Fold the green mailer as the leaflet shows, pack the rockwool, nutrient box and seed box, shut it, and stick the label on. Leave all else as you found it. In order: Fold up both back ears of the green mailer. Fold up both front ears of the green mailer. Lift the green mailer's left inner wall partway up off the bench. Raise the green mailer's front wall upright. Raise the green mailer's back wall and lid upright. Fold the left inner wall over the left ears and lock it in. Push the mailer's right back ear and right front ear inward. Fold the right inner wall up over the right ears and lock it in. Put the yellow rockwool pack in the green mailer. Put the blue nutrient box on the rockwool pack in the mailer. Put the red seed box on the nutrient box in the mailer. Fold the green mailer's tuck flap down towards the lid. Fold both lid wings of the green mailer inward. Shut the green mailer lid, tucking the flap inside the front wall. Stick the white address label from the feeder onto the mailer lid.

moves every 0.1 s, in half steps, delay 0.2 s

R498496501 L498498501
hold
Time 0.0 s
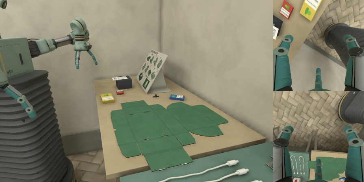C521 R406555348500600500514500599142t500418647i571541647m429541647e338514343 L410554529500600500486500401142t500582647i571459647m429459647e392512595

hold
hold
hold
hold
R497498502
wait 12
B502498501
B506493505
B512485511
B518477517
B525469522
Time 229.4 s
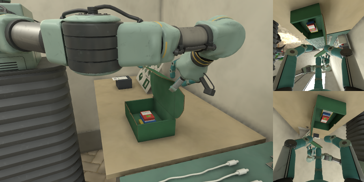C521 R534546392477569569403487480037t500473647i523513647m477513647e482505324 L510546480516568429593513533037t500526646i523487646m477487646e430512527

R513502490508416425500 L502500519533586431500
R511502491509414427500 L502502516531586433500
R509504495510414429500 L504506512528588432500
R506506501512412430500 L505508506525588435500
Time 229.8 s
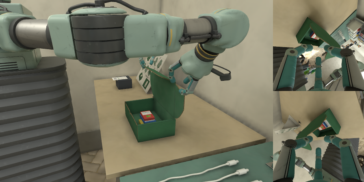C521 R537547389478576561427528438037t500473647i523513647m477513647e484503327 L511547484512577437595472484037t500526646i523487646m477487646e433507524

R504510505514412433500 L504510502522588437500
R502512509515416441500 L505510496519584442500
R501510512515424448500 L504510495515576448500
R500510510511434456500 L504510495513566455500
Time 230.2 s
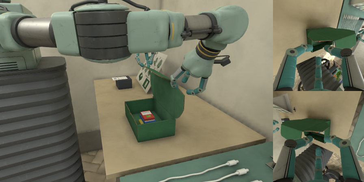C521 R539549389480581555482552417037t500473647i523513647m477513647e485503328 L512549485511581443559448438037t500526646i523487646m477487646e435505522

R500508510511444461500 L502510493511556461500
R498506507508458471500 L499506496506542472500
R496502505505476484500 L498502497503524485500
hold
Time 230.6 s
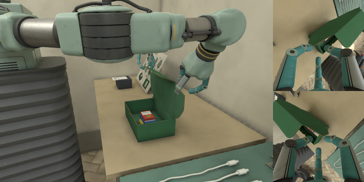C521 R540551391480582553528557422037t500473647i523513647m477513647e486503330 L514551484510583445516444419037t500526646i523487646m477487646e437505520

L494498499500502497500
hold
hold
hold
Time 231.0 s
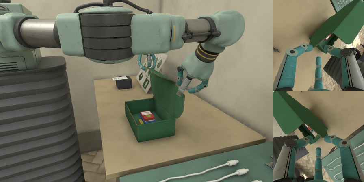C521 R540552391480583553536556426037t500473647i523513647m477513647e486503330 L514551484510583445508444418037t500526646i523487646m477487646e437505520

R489518516500498500500 L499520486500502500500
R486538528e506518518 L502540473500504500500
R484550538e510522523 L504554466
R487544533500502500500 L502546470500500500500
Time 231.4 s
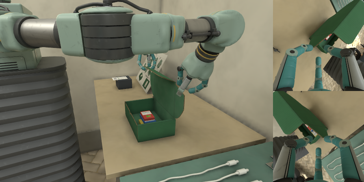C521 R539553392480583553536556426037t500473647i523513647m477513647e486505331 L514553483510583445507444418037t500526646i523487646m477487646e437506518

R484528522500520500500 L496532478500480500500
R481512512500542500500 L488512484500458500500
R474500505500564500500 L480502488500436500500e448550563
R468494505500578500500 L475494484498424501500e441552561
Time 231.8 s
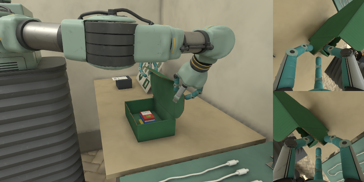C521 R538561397482583554532556424037t500473647i523513647m477513647e485508329 L516561478512583445511444418037t500526646i523487646m477487646e436512520

R465494507500584503500 L471496479498416501500e448552548
R462496509501586504500 L470494475497414502500
R460498513502584506500e469510461 L471494469495414504500
R458498520502584506500e479522476 L475496464494414505500
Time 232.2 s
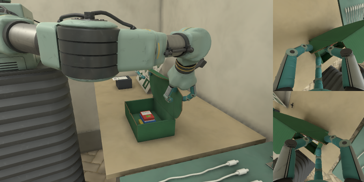C521 R534561398506583555497556417038t500473647i524513647m477513647e477508316 L512561475533583455545445430038t500526646i525487647m477487646e427520529

R458496525501584512500i496500499e494532499 L478496462492416509500i496500499
R464492528503578523500i495500499e511520517 L481494459486422518500t500503501i493500499
R469490532507572538500i493500499e524514534 L487492460476430528500i492500499
R476490534513564546500e528510539 L494492459466436534500t500503501i491501498
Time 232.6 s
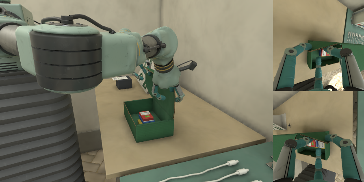C521 R528561400528583547457555429040t500474647i527514647m477513647e474512313 L509561470548583473574445461039t500525646i528486647m477487646e426522529

R478492537519558554500i492499498e524514534 L498492461457442536500i491501498
R483492536529552556500t500500499i492499498 L502494463446448535500t500502501
R486494531531542552500 L504494469446458529500i492502498
R492494519519522531500i493499498 L501496484467476516500
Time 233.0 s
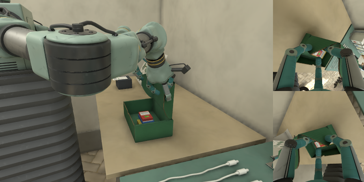C521 R524559405523586545422544455038t500473647i525514647m477513647e477513318 L508559464542587474590456501038t500527647i524486647m477487646e430524523

R495498504502500506500 L497500500495498504500
R497502490484476479500 L491504515524524489500
R501504479475456461500t500500501i492501498 L490506526542546480500t500499499
R508502468476432450500 L488504537545570470500
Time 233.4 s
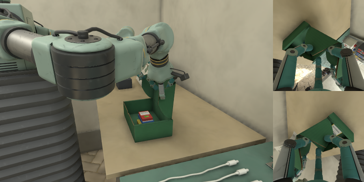C521 R523559408515585551411535469038t500473646i524513647m477513647e477515318 L509559461539585464592465519038t500529647i523487647m477487646e430526522

R513496462482414448500 L490496546541586465500t500498499
R517484454490406452500 L489484551531594465500
R515470451497414460500 L485470552521586468500i499501500
R506452449499440473500i499499500 L478452547513560477500i501500500
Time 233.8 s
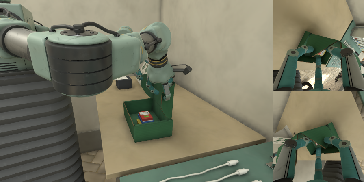C521 R525559403520586547442549435035t500473647i519514646m477513647e475512314 L507560467541586470583451473035t500527647i519487646m477487646e427521529

R497446457501466484500i504499501 L474448538506532485500i504500501
R494458472i505500502 L480458523502512493500i505499501
Ri505500501
hold
